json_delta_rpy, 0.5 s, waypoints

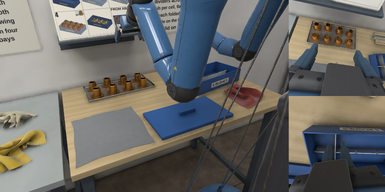R 504 -256 116, 0 0 -100, 12 -99 0, 20. L 515 156 338, 72 -19 -67, -25 -97 0, 94. Base. Camera -217 606 500, 72 -51 -47, -60 -80 -5

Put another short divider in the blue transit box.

{"right": {"position": {"x": 81.1, "y": -19.0, "z": 0.1}, "rotation": {"roll": -0.2, "pitch": 0.0, "yaw": 32.9}}, "left": {"position": {"x": 0.0, "y": 0.1, "z": 0.3}}, "base": {"forward": 0.2, "left": 0.1, "turn_left": 0.0}}
